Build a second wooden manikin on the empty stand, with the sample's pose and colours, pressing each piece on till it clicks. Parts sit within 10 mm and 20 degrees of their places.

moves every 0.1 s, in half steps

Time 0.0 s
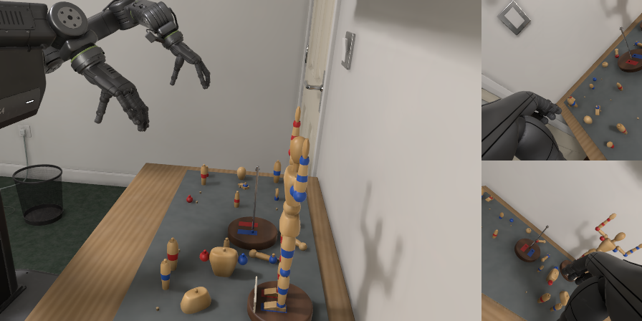C522 R444557444500600500599500483081t513490603i518589604m503590605r489590602l476588586e362515399 L466556543500600500401500517081t513510603i518411604m503410605r489410602l476412586e402514612

R498502499 L498500499
B504502498
B513506491
B525512483
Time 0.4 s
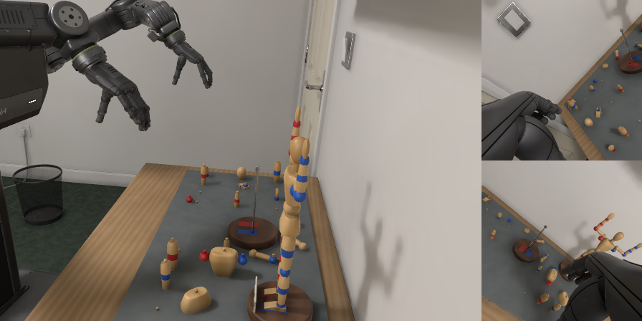C522 R446557443500600500598500481081t513490603i518589604m503590605r489590602l476588586e363515400 L469556541500600500402500518081t513510603i518411604m503410605r489410602l476412586e405514611

L504506499 B537517476
B545520471
B549521469
B548521470
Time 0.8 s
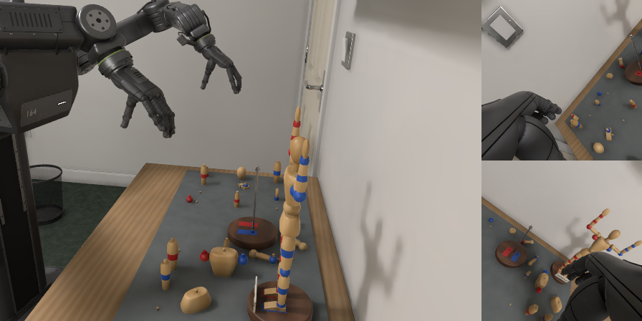C522 R460557438500600500596500473081t513490603i518589604m503590605r489590602l476588586e372515401 L492556533500600500404500527081t513510603i518411604m503410605r489410602l476412586e431514609

B543519472
B535515477
B524510485
B511505493
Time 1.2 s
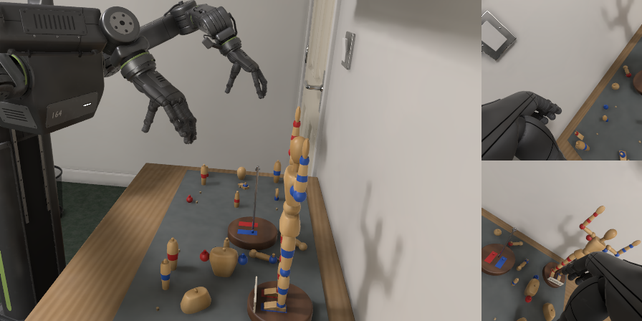C522 R470557433499600500595501468081t513490603i518589604m503590605r489590602l476588586e380515402 L507557527499600500405499532081t513510603i518411604m503410605r489410602l476412586e453514605

hold
R490498499
hold
hold
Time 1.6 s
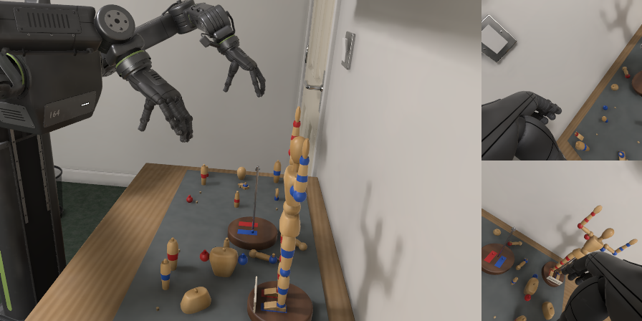C522 R468557433500600500595500467081t513490603i518589604m503590605r489590602l476588586e380515402 L505556527500600500405500532081t513510603i518411604m503410605r489410602l476412586e454514605

L504506499
hold
hold
hold
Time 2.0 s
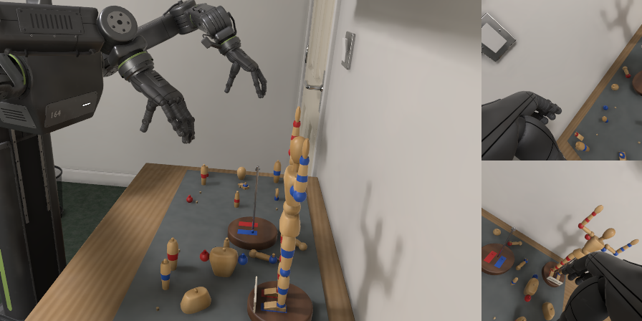C522 R469557433500600500595500467081t513490603i518589604m503590605r489590602l476588586e381515402 L506556527500600500405500532081t513510603i518411604m503410605r489410602l476412586e454514605

hold
hold
hold
R498510501e502508501 L498510501e501508498
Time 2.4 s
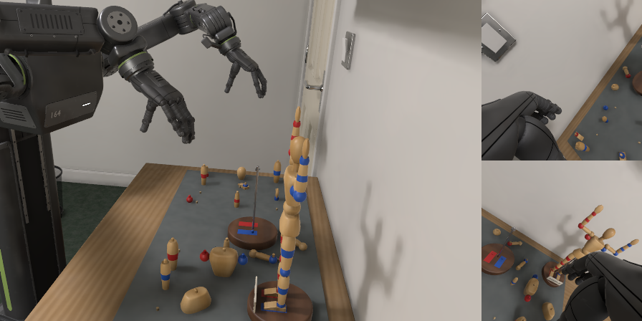C522 R469557433500600500595500467081t513490603i518589604m503590605r489590602l476588586e381515402 L506556527500600500405500532081t513510603i518411604m503410605r489410602l476412586e454514605

R498526501e502524501 L498526501e501524498
R498546501e502542501 L498546501e501542498
R498560499e502554501 L498560501e501554498
R498562499e502558501 L498562499e501558498
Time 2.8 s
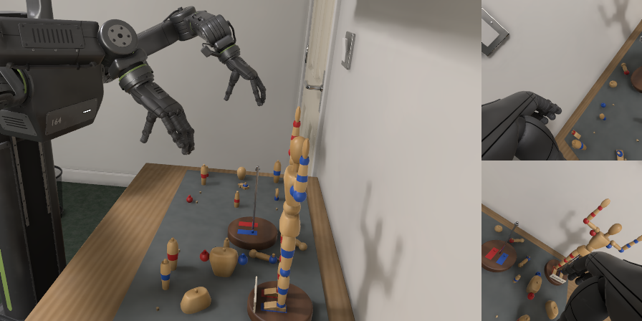C522 R469564433500600500595500468081t513490603i518589604m503590605r489590602l476588586e381521402 L506563527500600500405500532081t513510603i518411604m503410605r489410602l476412586e454519605

R498554501e501554502 L498554501e501556498
R498538501e501538502 L498538501e501540498
R498520501 L498520501
hold
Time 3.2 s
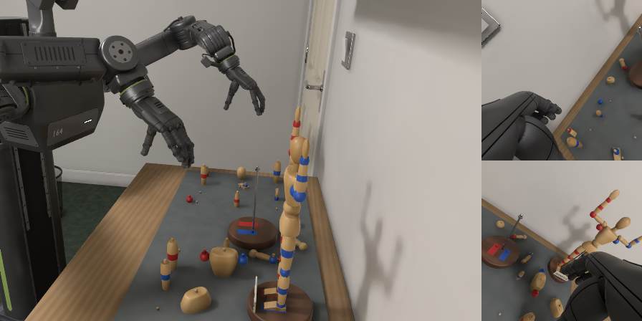C522 R469570433500600500595500467081t513490603i518589604m503590605r489590602l476588586e381528402 L506569527500600500405500532081t513510603i518411604m503410605r489410602l476412586e454527605

hold
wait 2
Li499500500m500508500r500503501
Li497500500m500529494r500520500l501510505
Li496500500m501547476r501549484l504536503
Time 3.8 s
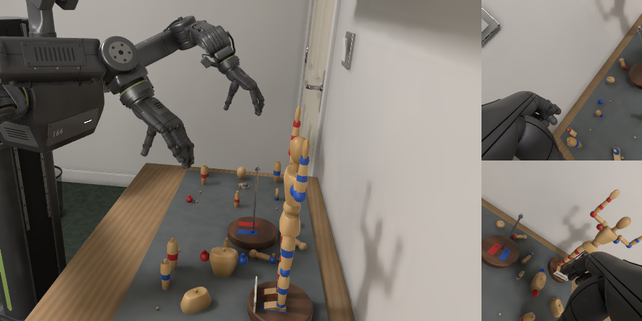C522 R469570433500600500595500467081t513490603i518589604m503590605r489590602l476588586e381528402 L506569527500600500405500532078t513510603i516411604m503429603r489422603l477417589e454527605

Li496500500m502542464r502551462l506553484
Lm502524467r502534457l505543462
Lr501511471l502520462
Lm500502493l501503480
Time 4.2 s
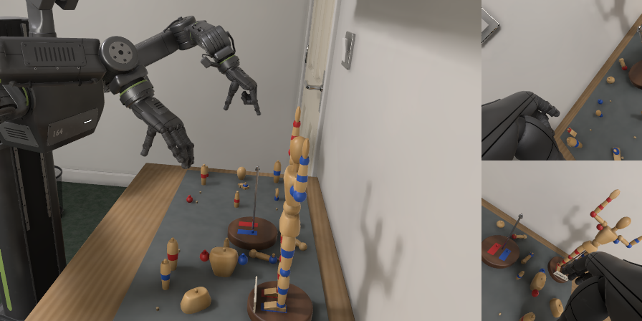C522 R469570433500600500595500467081t513490603i518589604m503590605r489590602l476588586e381528402 L506569527500600500405500532060t513511603i513412604m505463567r491467561l482468558e454527605

Lm500501495r500500498l500499493
L502506501500502500500t500497501i500504501r500499496
L512518501502510499500t500491501i500510501
L527532502505520497500t500489501i500512501m500500499l500500499
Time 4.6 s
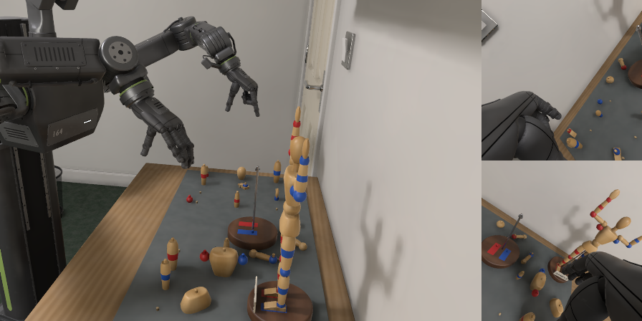C522 R469570433500600500595500467081t513490603i518589604m503590605r489590602l476588586e381528402 L507570527500600501406500535051t513505605i513420606m505464563r491466556l482467551e455527605

L541544504510530495500t500488500i500509499
L551552504512538493500t500489500i500508499
L559558505512544493500t500488500i500510500
L561558505511546491500t500497500i500503500
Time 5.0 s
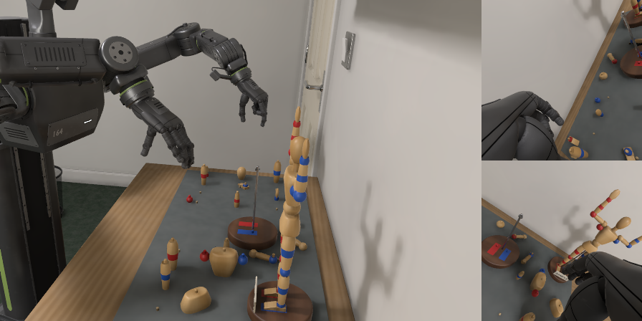C522 R469570433500600500595500467081t513490603i518589604m503590605r489590602l476588586e381528402 L515578527503600507415499553031t513491605i513432605m505464562r491466556l482467550e457532604

L565558504511546491500t501486499i501514499m500500499r500500499l500500499
L565558504512546489500t500499500i500503500m500499500r501500500l501500500
L565560504510548488500t500497500i500503500e524534476
L567562507510548486500t500496500i500505500
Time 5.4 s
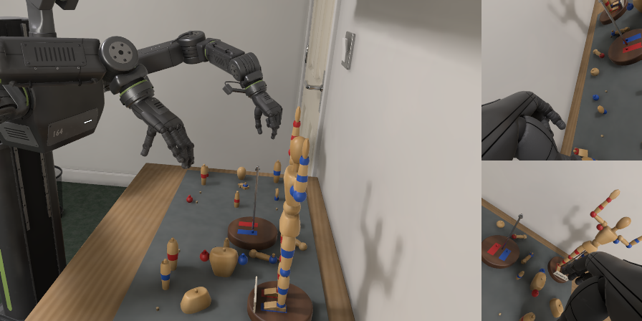C522 R469570433500600500595500467081t513490603i518589604m503590605r489590602l476588586e381528402 L526587528510599511431499573024t513487604i513437605m505463562r492466555l483467550e461538601

L566566509508548486500t501480496i502520495m500500498r499500498l500500498
L564568508508548486500t499498500i499499500m500501500r499500500l499500500
L564572510506548485500i499493501
L562576510507548483500m500500501r500500501l500500501
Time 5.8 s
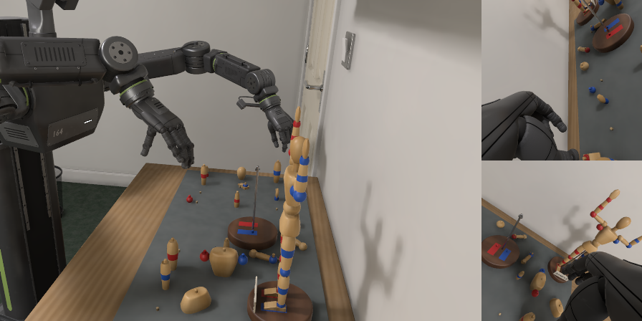C522 R469570433500600500595500467081t513490603i518589604m503590605r489590602l476588586e381528402 L537597529520597512453499588017t512481604i513440605m505464562r491466555l482467550e465545597

L557580510505546483500
L551584511505546483500
L542588512503546484500
L534588512503544484500
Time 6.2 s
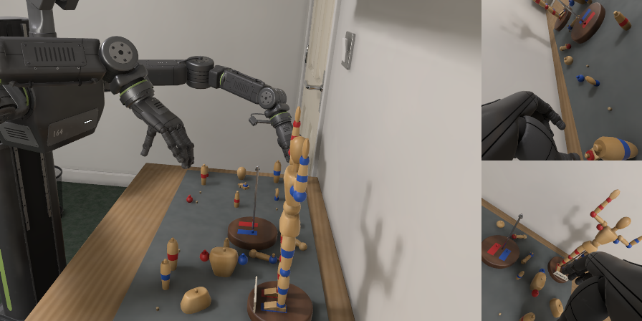C522 R469570433500600500595500467081t513490603i518589604m503590605r489590602l476588586e380528402 L545610531530595508476500597021t512484604i513437606m505463562r492466555l482467550e468557592

L523580513502538486500
L516566511501532488500
L506544508
hold
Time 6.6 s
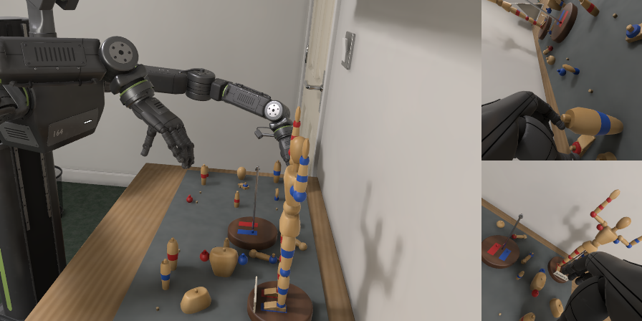C522 R469570433500600500595500467081t513490603i518589604m503590605r489590602l476588586e380528402 L548620532536593503493500600021t512484604i513437606m505463562r492466555l482467550e469566589

hold
hold
hold
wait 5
L498514501501502498500t501495500i500505500
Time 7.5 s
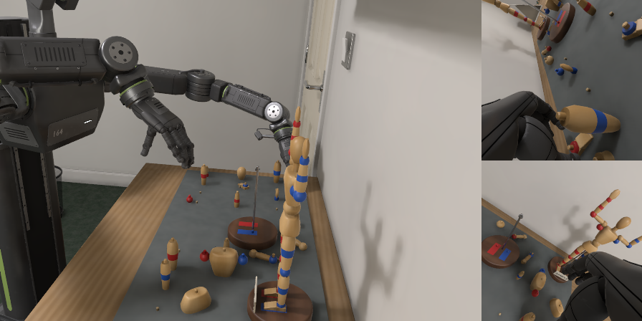C522 R469570433500600500595500467081t513490603i518589604m503590605r489590602l476588586e380528402 L549620532537593503493500600021t512484604i513437606m505463562r492466555l482467550e469567588

L497524503t501494500i500506500
L498530501i500506500e498508493
L498526501t500495500i500506500
Lt500496500i500506500
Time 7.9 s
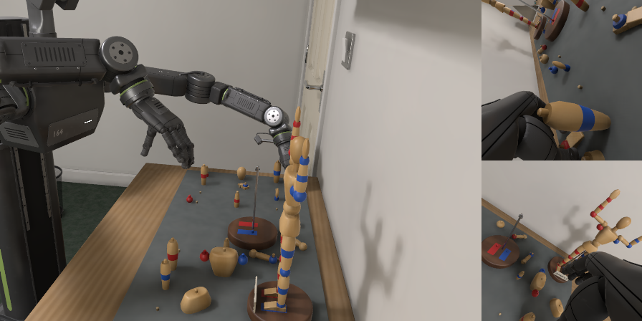C522 R469570433500600500595500467081t513490603i518589604m503590605r489590602l476588586e380528402 L548624532538593503494500600012t513478604i513444606m505463562r492466555l482467550e468569588

Lt500496500i500506500
Lt500496500i501507500
Lt500496500i501507500
Lt500498500i501504499
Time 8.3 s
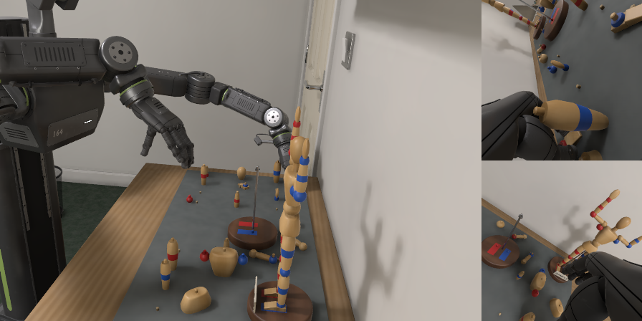C522 R469570433500600500595500467081t513490603i518589604m503590605r489590602l476588586e380528402 L548625532538593503494500600006t513475605i513449607m505463562r492466555l482467550e468569588

Lt500494498i501507497m500500499r500500499l500500499
Lt501489496i502511495m500500497r500500497l501500498
Lt501487495i502512495
Lt501491497i501508497m500500497l501500498
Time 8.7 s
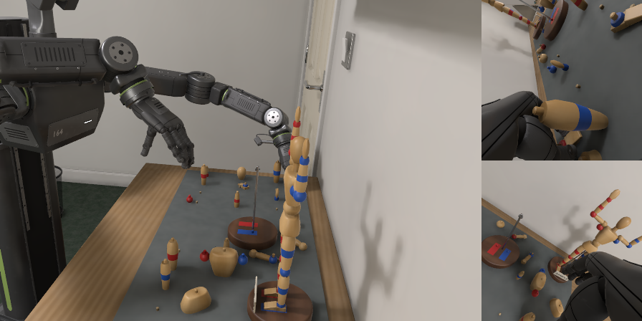C522 R469570433500600500595500467081t513490603i518589604m503590605r489590602l476588586e380528402 L548625532538593503494500600005t513474604i514451605m505463559r492466553l483467548e468569588

Lt501495499i500505499m500500497r500500498l500500498
Lr500500498l500500498
L498502501500502500500m500500497
Lr500499499l500499499
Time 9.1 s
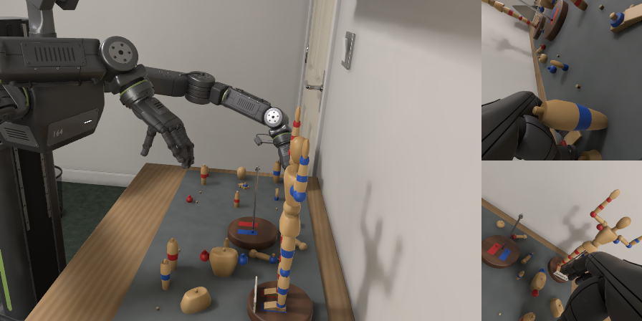C522 R469570433500600500595500467081t513490603i518589604m503590605r489590602l476588586e380528402 L548625532538593503494500600006t513475604i513450606m505463557r492467551l482467546e468569588

hold
L496502499
hold
hold
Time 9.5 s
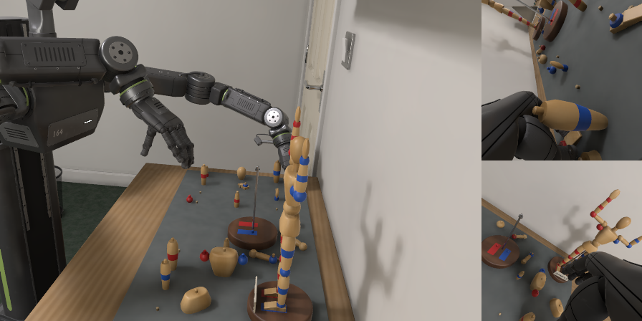C522 R469570433500600500595500467081t513490603i518589604m503590605r489590602l476588586e380528402 L548625532538593502495500600006t513475604i513450606m505463555r492466551l482466546e468569588

Lt501493498i501506498r500499499
Lt501491498i501507497l500500499
Lt501490497i502509496m500500499r500499498l500499498
L498496501m500499498
L498490501r500499498
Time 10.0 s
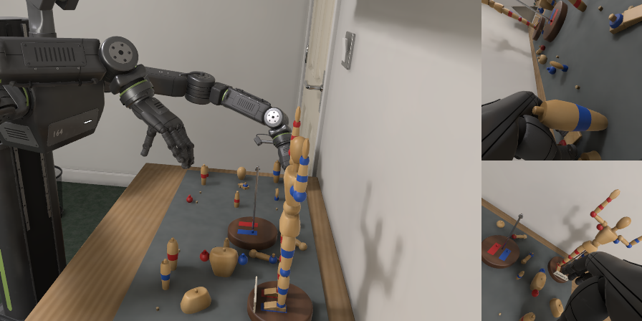C522 R469570433500600500595500467081t513490603i518589604m503590605r489590602l476588586e380528402 L548625532538593502495500600005t513474604i514450605m505462554r492465549l482465544e468569588

L499482502i501509497l500500499
L501476498500498500500t500494499i500506499
L503474484498490499500t500495499i500505499m500501501l500500501
L507478469498480499500r500501501
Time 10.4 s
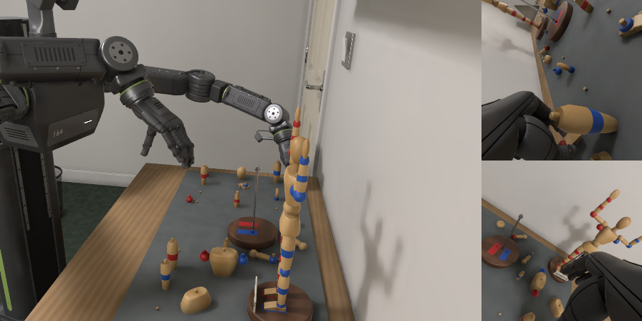C522 R469570433500600500595500467081t513490603i518589604m503590605r489590602l476588586e380528402 L549621531538593503492500600006t513474604i513450606m505463554r492464548l482465544e469567588

L509492446500470500500m500501502r500501502
L511506432500462500500l501501501
L509512432500462500500t501494498i501506498
L507514442498466499500t501493498i501508498e510482445
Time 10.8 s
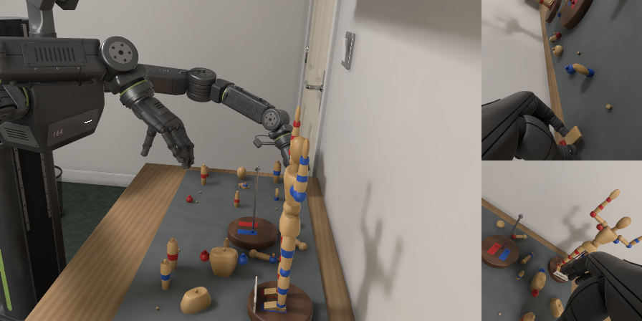C522 R469570433500600500595500467081t513490603i518589604m503590605r489590602l476588586e380528402 L550622523536593509476500597005t513474604i513450606m505463555r492465550l482466545e470565581

L503516461499476498500t501492498i501509497m500499499r499500499l500499499
L500518479t501491498i502510497m500499498r499499498
L498516493t501494499i501506498
L496514499500498500500t501495499m500501500r500499500
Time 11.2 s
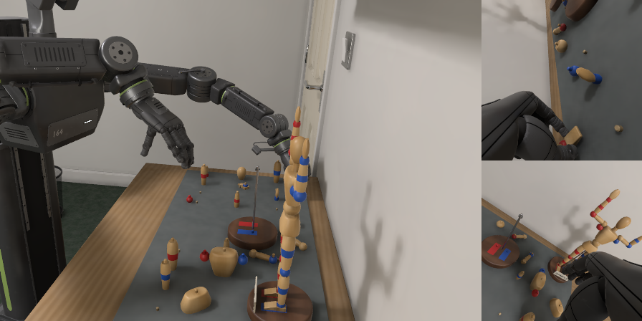C522 R469570433500600500595500468081t513490603i518589604m503590605r489590602l476588586e380528402 L551624518536593512466501594006t513475604i513450606m505462554r491464548l482465544e471564577

Lm500501501r500501501l500501501
Li501505498m500501502
L498502501
hold
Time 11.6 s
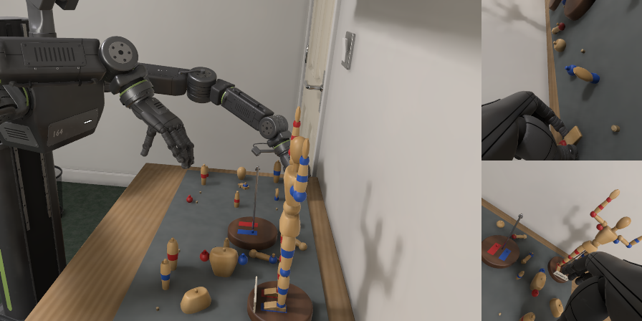C522 R469570433500600500595500467081t513490603i518589604m503590605r489590602l476588586e380528402 L551625518535593513466500594006t513475605i514450605m505463556r491465549l481466545e471564576

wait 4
L498502501
hold
hold
Lt500497499i500503499
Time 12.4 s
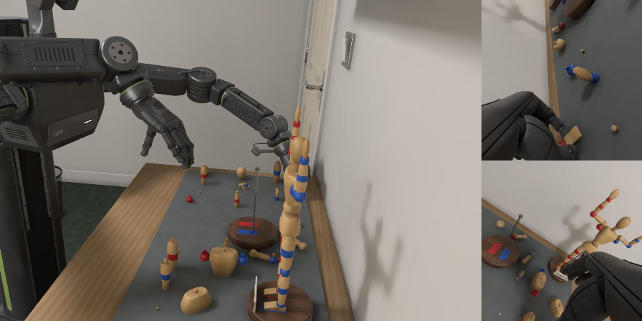C522 R469570433500600500595500467081t513490603i518589604m503590605r489590602l476588586e380528402 L551625518535593513466500594006t513475604i514450605m505463556r491465549l481466545e471564576

Lt501500500i500501500
L498500501t500501500i500499500
Lt500502500i500498500
L499498502t500503500i500498500
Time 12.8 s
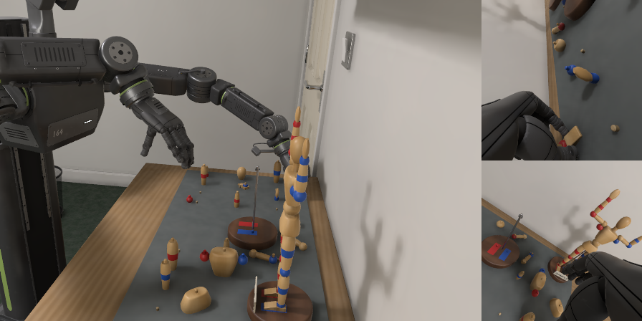C522 R469570433500600500595500467081t513490603i518589604m503590605r489590602l476588586e380528402 L551625518535593513466500594008t513476604i513448605m505463556r491465549l481466545e471564577

L499496502t500503500i500497500
L498484501t500505500i500493500m500500502r500500502l500500501
L498472501m500499503r500502503l501501502
L496474501t500502500i499495500m500499503l501501503
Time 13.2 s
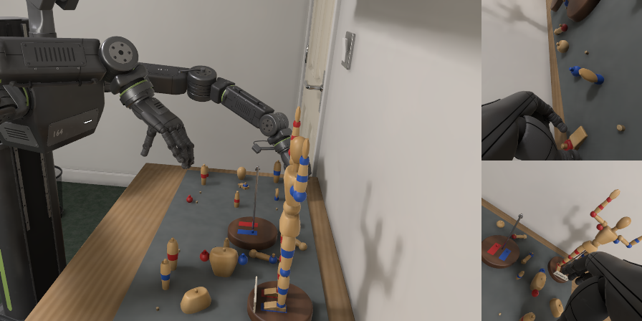C522 R469570433500600500595500467081t513490603i518589604m503590605r489590602l476588586e380528402 L551622518535593513466500594016t513481604i513442605m505463558r491466551l482467546e471563577

Lm500500504r500501503
Lm500501504l501501502
Ll500500501
Lr500500502l500500501
Ll500500501
hold
Lr500499501
L498498501t500504500i500497500
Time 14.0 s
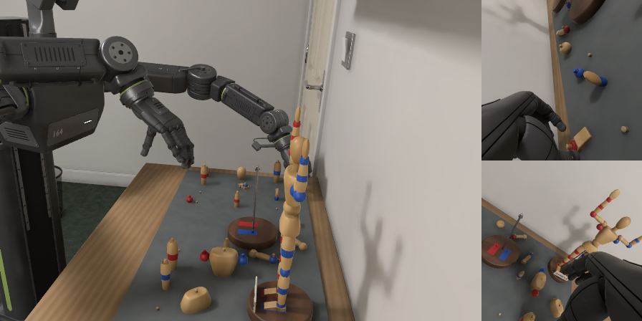C522 R469570433500600500595500467081t513490603i518589604m503590605r489590602l476588586e380528402 L551621518535593512466500594016t513481604i513440605m506464562r491467555l482468550e471562578

L498492501
L498488499504500495500t500503500i500497500
L499490498506500485500
L497496497510500474500
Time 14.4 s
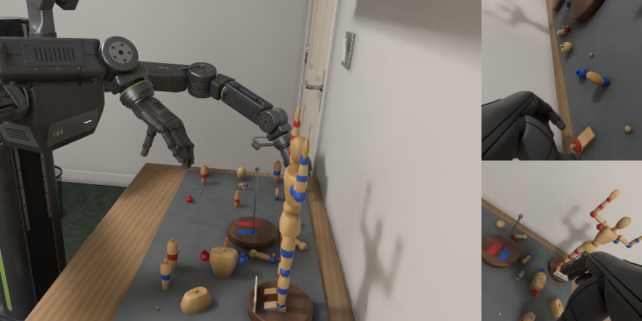C522 R469570433500600500595500467081t513490603i518589604m503590605r489590602l476588586e380528402 L551619518539591514466500594021t513484604i513437605m505464562r491466556l482468550e471561578

L496502501513500464500
L493506504516502459500
L489510503517502457500e497492518
L487512500515504456500e498516522
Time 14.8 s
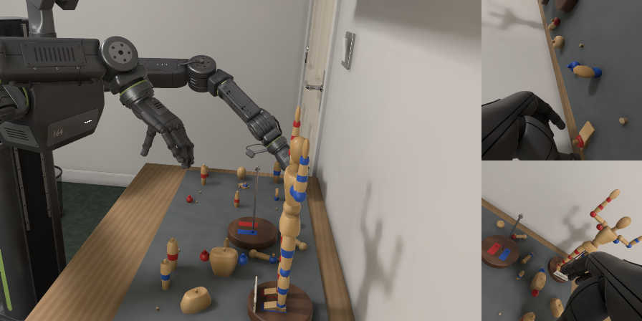C522 R469570433500600500595500467081t513490603i518589604m503590605r489590602l476588586e380528402 L551620519557579522466499594021t513484604i513437605m505464562r491466556l482468550e471556580

L487512496512502460500
L490506493510502467500
hold
hold
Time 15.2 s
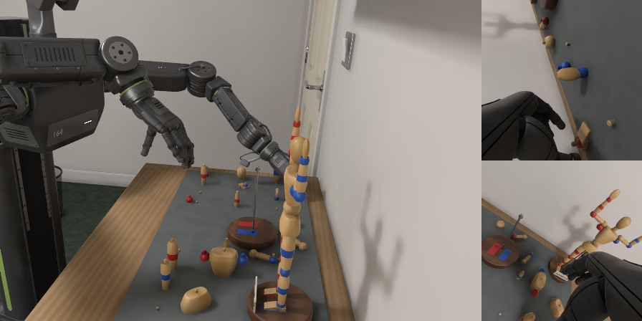C522 R469570433500600500595500467081t513490603i518589604m503590605r489590602l476588586e380528402 L550621518569568525467500594021t513484604i513437605m505464562r491466556l482468550e470561583

hold
hold
hold
hold
L498514501t500494500i500505500
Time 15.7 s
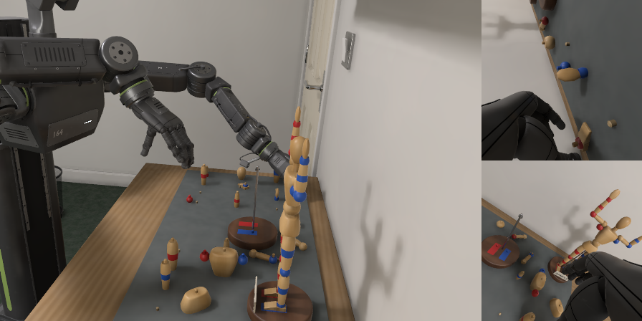C522 R469570433500600500595500467081t513490603i518589604m503590605r489590602l476588586e380528402 L550620518570567525467500594021t513484604i513437605m505464562r491466556l482468550e470561583

L497526503500502500500
L498532501i500505500
L498528501t500495500i500506500
Lt500496500i500505500
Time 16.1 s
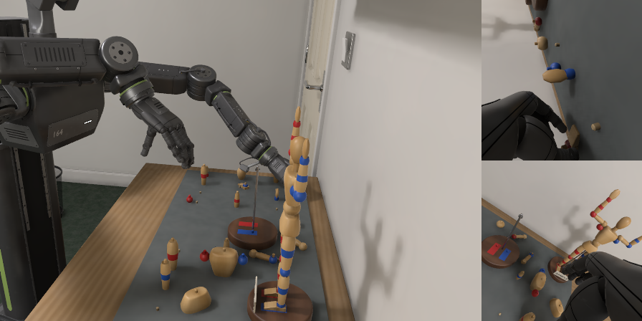C522 R469570433500600500595500467081t513490603i518589604m503590605r489590602l476588586e380528402 L550624518570567524467500595013t513478604i513443605m506464562r491466556l482468550e470564583

Lt500496500i500506500
L498504501t500496500i501506500
Lt500496500i501506500
Li500503500
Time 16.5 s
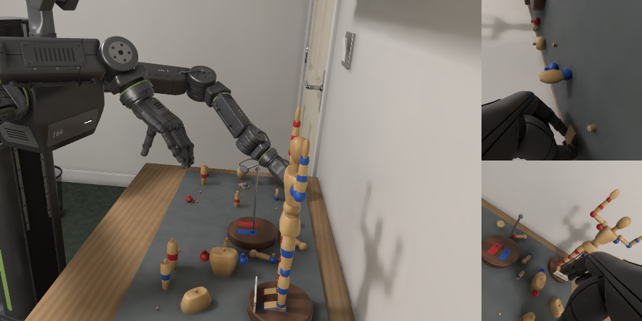C522 R469570433500600500595500467081t513490603i518589604m503590605r489590602l476588586e380528402 L550625518570567524468500595006t513474605i513448606m506464562r491466556l482468550e470565583

Lt500496498i500505498r500500499
Lt500491497i501509496m500500498r500500498l500499499
Lt501488496i502513495m500500497l501500498
Li502511496r500500497
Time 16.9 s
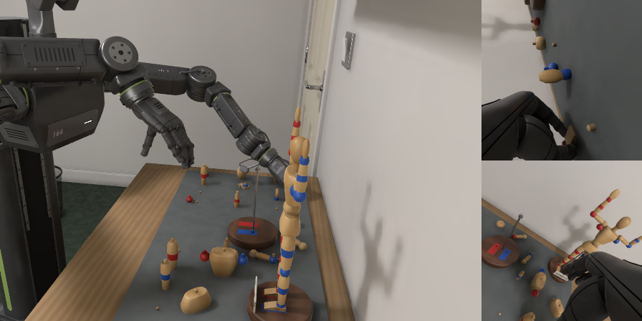C522 R469570433500600500595500467081t513490603i518589604m503590605r489590602l476588586e380528402 L550625518570567524467500595005t513474604i513450605m506464560r491466554l482467548e470565583

Lm500500497l501500498
Lm500500497r500500498l501500498
L499496502r500500498
L499490502m500500497r500500498l500500498
L498482501
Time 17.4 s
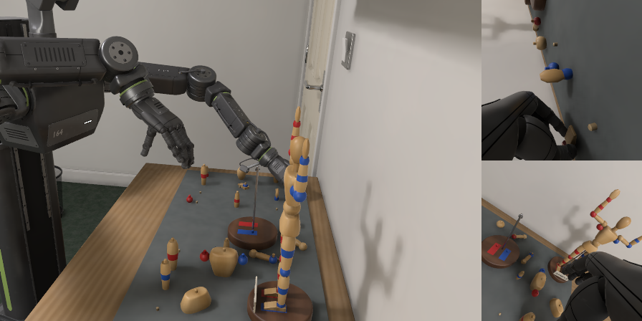C522 R469570433500600500595500467081t513490603i518589604m503590605r489590602l476588586e380528402 L550625518570567524467500595004t513474604i513450605m506463557r492466551l483467546e470564583

L497474497t502488496m500500497r500500498l500500498
L488462484500506500500
L479450465500512500500
L461452434500520500500m500499499r500499498l500499499
